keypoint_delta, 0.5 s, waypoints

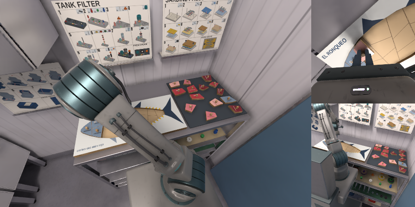R -291 575 434, 0 100 0, 96 0 -27, 12. Base. Head -17 49. Camera 641, 0 75 66, 100 0 0

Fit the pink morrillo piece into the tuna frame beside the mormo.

R502518502511499497489499502 B500500500
